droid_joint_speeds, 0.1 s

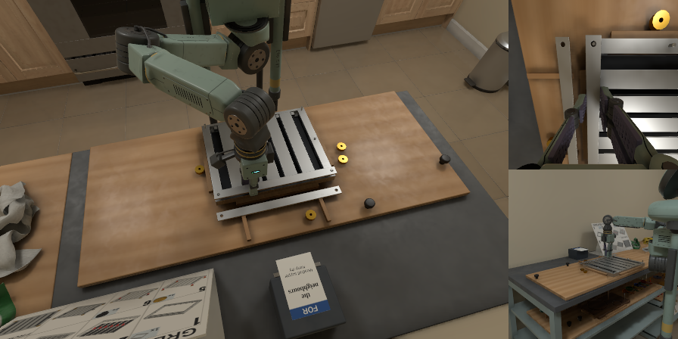R joints 68 113 -79 104 -65 94 129, 678 -93 948, 0 0 -100, -100 0 0, 21. Torso joints 585. Base. Camera 1026 -164 1556, -54 12 -84, 24 97 -1

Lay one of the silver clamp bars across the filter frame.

[0.00, -0.02, -0.04, 0.03, -0.03, -0.04, 0.01, 0.90, 0.000, 0.000, 0.000, 0.00]
